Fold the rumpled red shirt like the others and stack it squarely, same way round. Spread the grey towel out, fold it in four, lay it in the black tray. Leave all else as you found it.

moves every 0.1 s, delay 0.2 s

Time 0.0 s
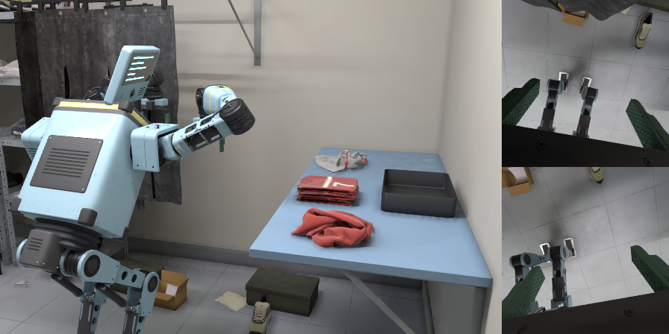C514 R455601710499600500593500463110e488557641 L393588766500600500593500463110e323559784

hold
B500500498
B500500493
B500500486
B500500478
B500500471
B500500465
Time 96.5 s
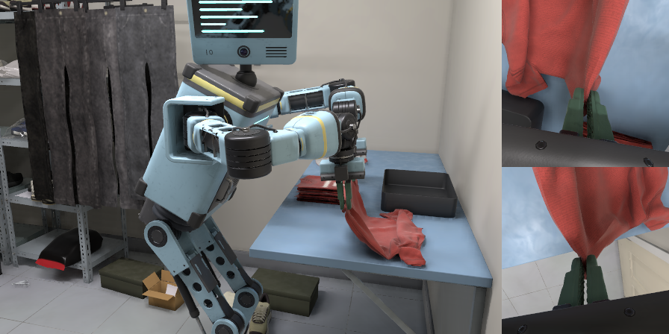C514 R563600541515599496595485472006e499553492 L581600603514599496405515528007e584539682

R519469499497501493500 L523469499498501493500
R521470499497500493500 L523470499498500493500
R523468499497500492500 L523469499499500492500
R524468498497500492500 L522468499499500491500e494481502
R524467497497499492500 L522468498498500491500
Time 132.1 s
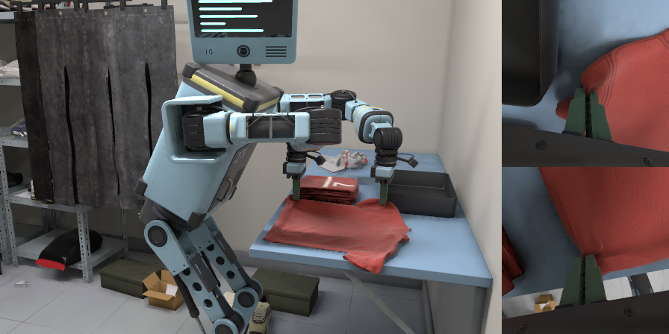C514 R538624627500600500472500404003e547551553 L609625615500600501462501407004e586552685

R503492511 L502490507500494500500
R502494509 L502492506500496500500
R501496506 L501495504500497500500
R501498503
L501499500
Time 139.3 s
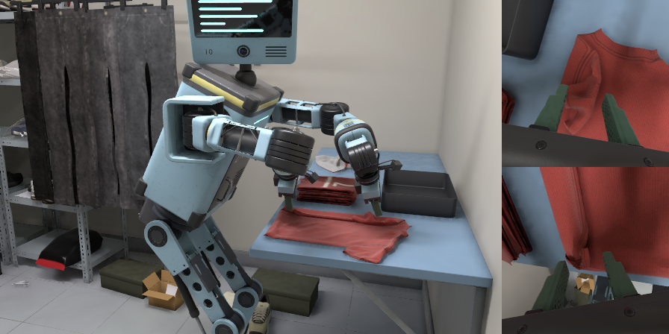C514 R532620607511588546476547415048e521552507 L596617587536586536483544412048e574556645

R497479484489495507514 L485472505489507510514e514485529
R497481483489495507500 L486474507491507510500
R496483481490495507516 L487477510492506510516
R495485478489494507500 L488478514493505510500
R495485477488494506517e496481502 L489479518494505510517
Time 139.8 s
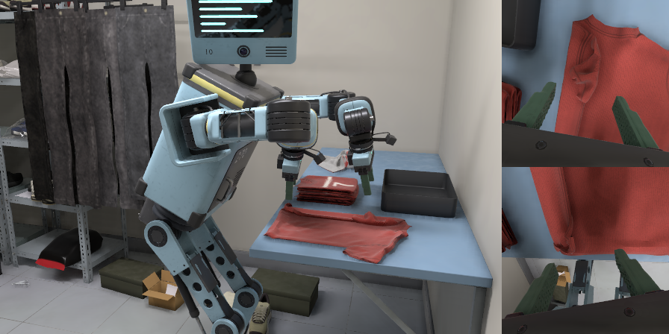C514 R530608598496596529479527406079e519538507 L588602590523596515466522409079e581549661

R495486476488493506500e496480504 L489480523494506511500
R495488476488493507509e497486502 L489482526495506511509
R496491480490494506500 L492486522496504509500
R497494485493496504500 L495491516497503507500
R499497491496498502500 L497495508499502504500
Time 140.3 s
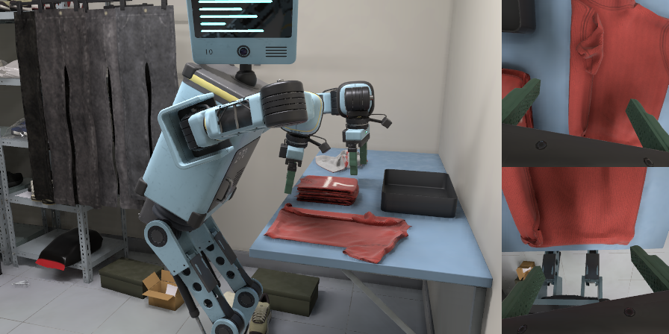C514 R526600585482598507489505401110e517531508 L582591602505600502454504411110e585549678

hold
hold
L500500500
R501500500500499500496 L500500502500500500492
R507500498500497499500 L497502509500503500500
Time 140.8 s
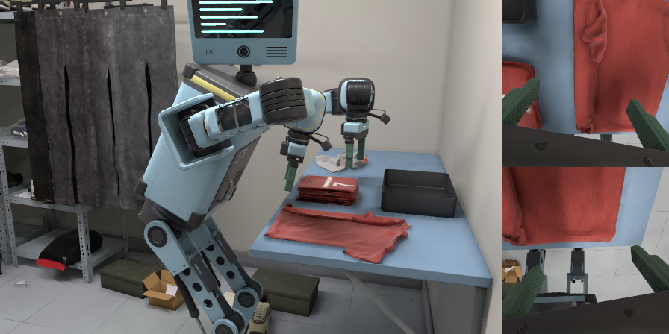C514 R526599582479598502492500400110e517530508 L581589605500600500452500412110e585549680

R516500495500494497492 L493504518500507500476
R526501492500489496500 L489506527500510500500
R532502491500486496492 L486507533500513500460e500503532
R534502490500485496500 L485508534501515500500
R534502490500485495493 L484508532501515501468
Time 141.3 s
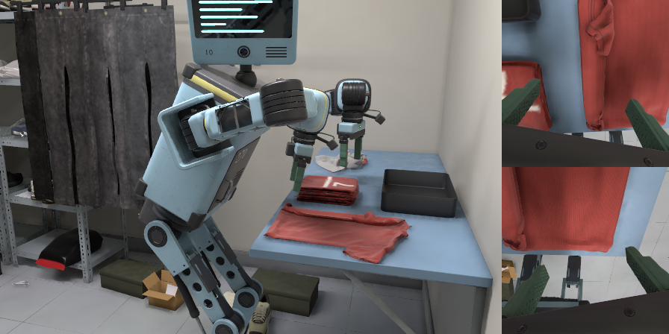C514 R534599579483599500505501400092e518532509 L577591614500600500442500419094e586551691

R532503490500485496500e504502503 L484510528501515501500
R531503491500485497492 L485510524500515500481
R530503492500485497500 L485510520500514500500
R528503493500486498494 L484509516501514500487
R526504493500486499500 L484510511501515500500
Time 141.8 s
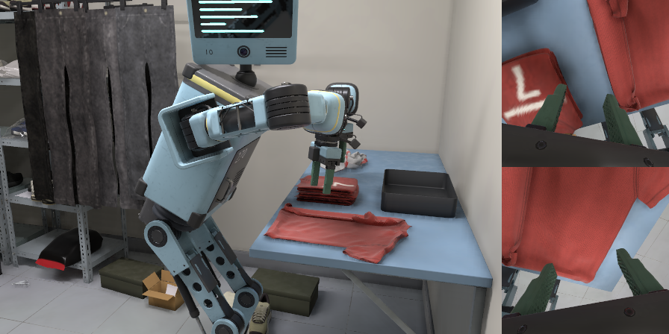C514 R552601574490599497533500406075e521534510 L569596630500600500421500439038e584555705

R525504495500485499496 L484511507500515500494
R526505500499485500500 L484510502500514500500
R529506505499485500496 L484510499499515500495
R530508511499485500500 L483511497499515500500
R530510515499485500496e521505526 L483512495499515500494
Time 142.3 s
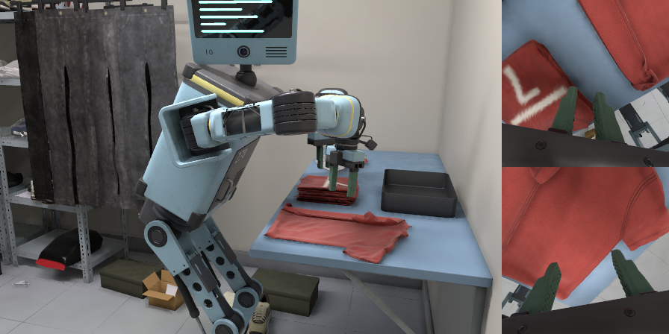C514 R567603572492600495558500418061e527538515 L560602634501600500407501463017e584559706

R530511519499485501500e522506530 L484512493498516500500
R529511522499485501496e521508531 L484512491497516500497
R527513524498485501500e520510533 L484513490497515500500
R524514525498485500497e518512533 L485515490497515500495
R521513525499485500500e515510532 L487515489497514500500
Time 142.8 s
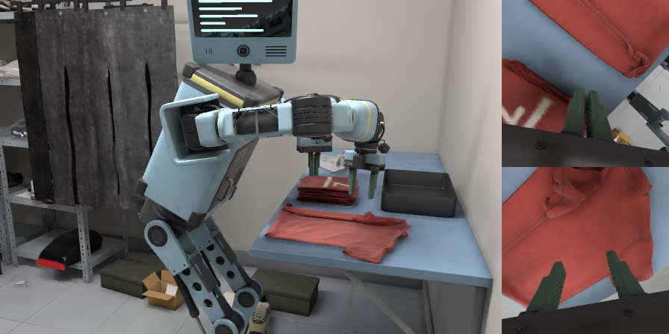C514 R583609582493599491579500438053e539543532 L551608630500600496400500492005e585564700

R517516524498485500500 L488518488496514500500
R514520523498486500500 L489522486495514500500
R512521522498487501500 L490524486494513501500
R509519519498489501500 L492521488494511501500
R506514514498492500500 L495516491496508501500
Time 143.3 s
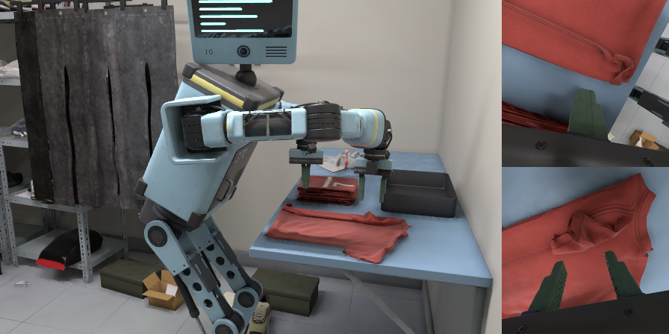C514 R593618595494599486593500462050e546550549 L544619624498599489402500519000e584572696

R503507507 L497509495
R501502502 L499503498499501500500
L500500500499500500500
hold
hold
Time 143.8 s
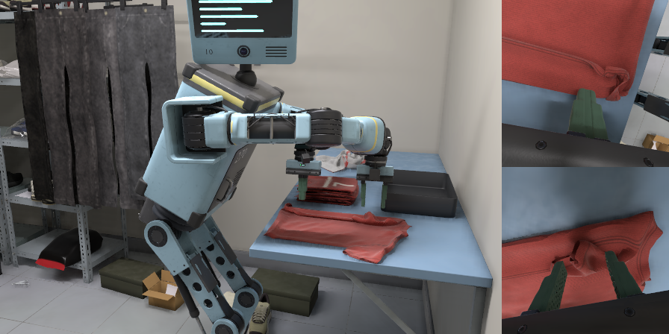C514 R596623600495599484596500471050e547553554 L542625620495599484404500529000e583576696

R500502500
R500505500
R500509500
R500511500
R500511501
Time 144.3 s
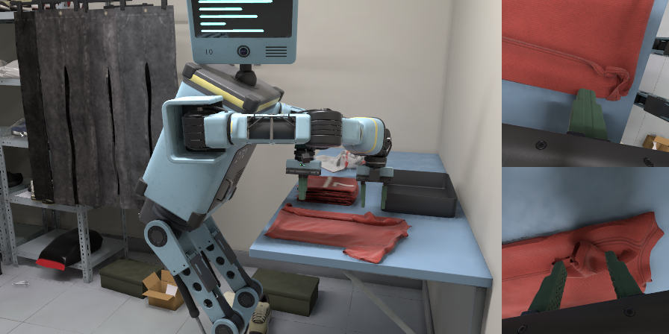C514 R596625600495599484596500471050e547554554 L542624620495599483404500528000e583576696

R500511501
R500512501
R500511500e500502502
R500508500
R500506501
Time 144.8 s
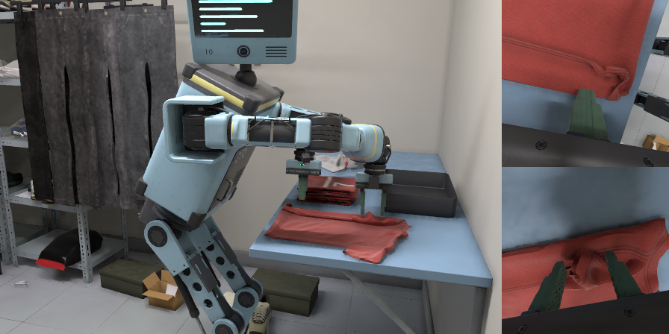C514 R596631601495599484596500471050e548557556 L542624620495599484404500528000e583576696

hold
R500501500500500500497
hold
hold
hold
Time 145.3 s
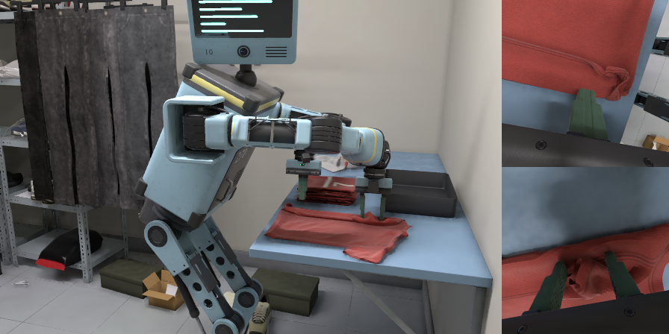C514 R596633601495599484596500471047e548558556 L542624620495599483404500528000e583576696

hold
R500500500500500500490
hold
R500500500500500500497
hold
R500500500500500500490
hold
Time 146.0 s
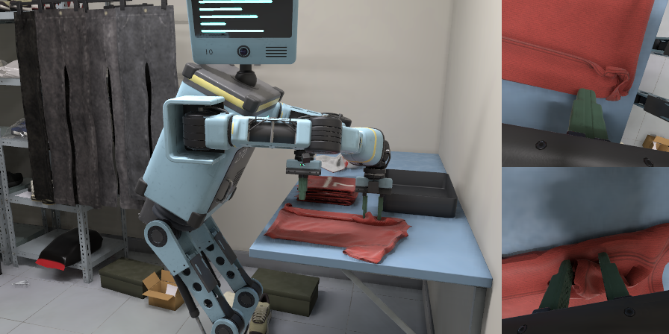C514 R596633601495599484596500471034e548558556 L542624620495599484404500528000e583576696

hold
hold
R500500500500500500490
R500500500500500500490
R500500500500500500497
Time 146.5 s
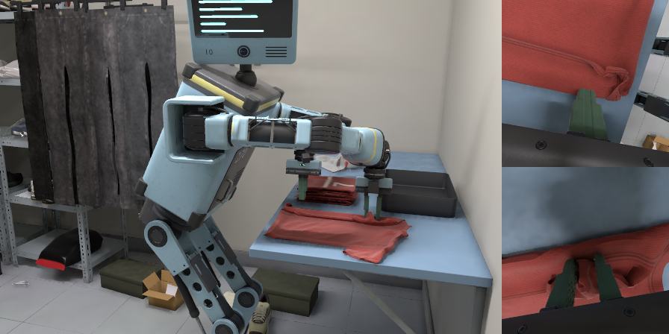C514 R596633601495599484596500471014e548558556 L542624620495599484404500528000e583576696

hold
hold
hold
R500500500500500500495
R500500500500500500495
hold
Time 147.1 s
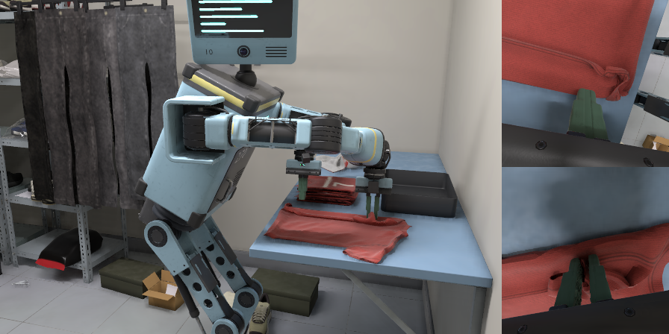C514 R596633601495599484596500471004e548558556 L542624620495599484404500528000e583576696

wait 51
R500495499501500499500
R500489498502499499500
R500484495504499499500
R499483493506500499500
R500486492508500498500
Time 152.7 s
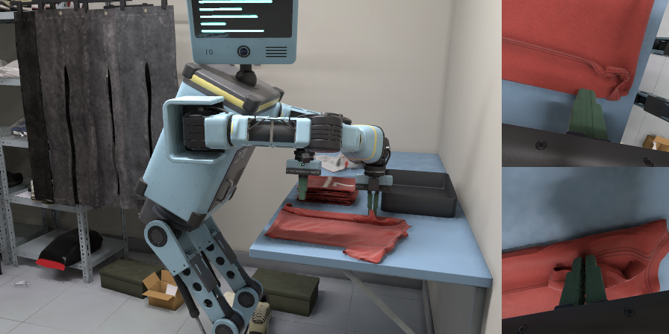C514 R596629600497599487596499472004e547556552 L542624621495599483404500528000e583576696

R500490492509500498500
R499493491509500498500
R498496489510500497500
R497497487511500497500
R497497485511500497500
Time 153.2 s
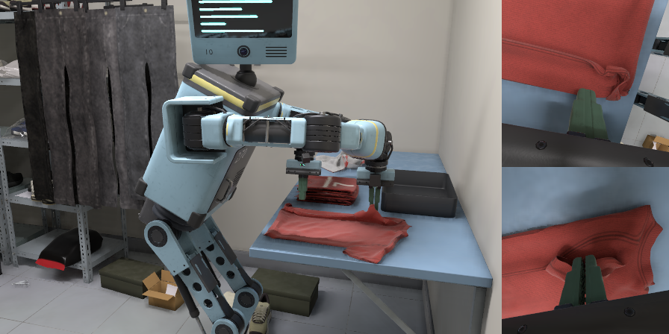C514 R595624595501600503596500472004e543554538 L542624621495599483404500528000e583576696

R497498486511500497500e485503470
R497499486511500497500 Le501496499
R497499486511500497500
R498501487511500497500
R498504487511500497500
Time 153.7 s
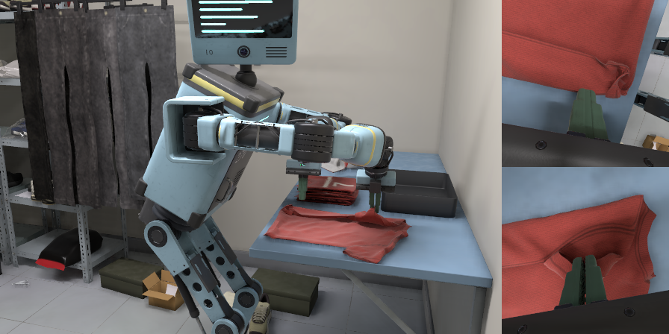C514 R594622587508597524596499471004e534557522 L542624620495599483404500528000e583575696

R497506487511500497500
R498508487511500497500
R498510488510499497500
R498510489510499497500
R498510490511500497500
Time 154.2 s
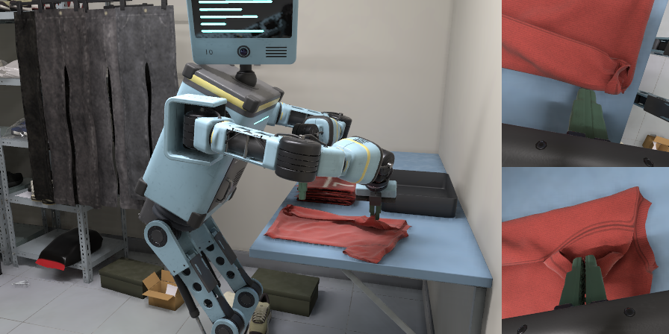C514 R593625581513590541596499471004e526563512 L542624620495599483404500528000e583575696

R499510491511501497500
R499511492510500497500
R499509495508500498500
R499507497506500498500
R500504499504500499500
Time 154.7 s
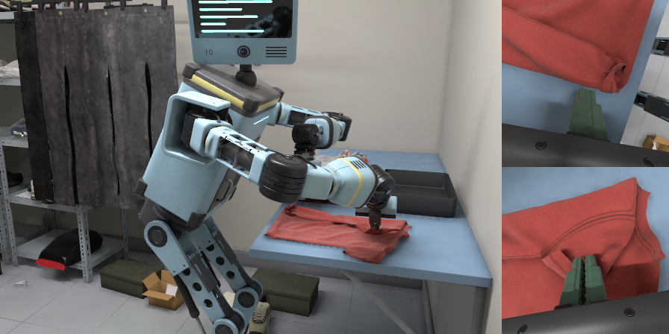C514 R592631575518579559596499471004e517574505 L542624620495599484404500528000e583575696

hold
hold
hold
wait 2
R500500501499500500500
R501500503
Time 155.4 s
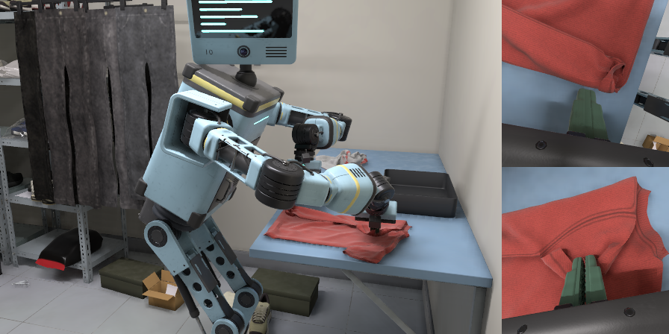C514 R592632575519577562596500471004e515576505 L542624620495599484404500528000e583575696

R502500506498500501500
R502500507497500501500e509493505
R502499508497499501500
R502499507497500501500
R503499507497500501500
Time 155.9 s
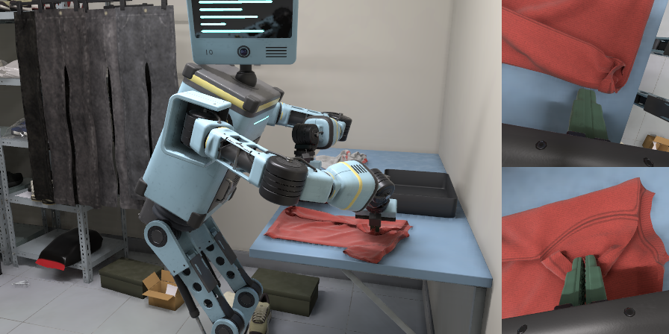C514 R593632578517579558596500472004e519574507 L542624620495599484404500528000e583575696

R502499507497500501500
R502500506
R501500505499500500500
hold
hold
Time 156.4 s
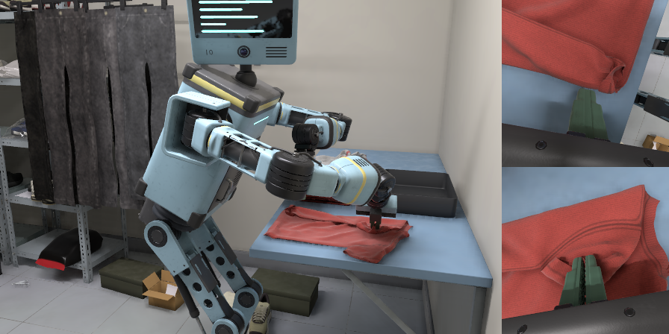C514 R594631581516582555596500471004e522573509 L542624620495599484404500528000e583575696

hold
R500500500500500500510
hold
hold
hold
hold
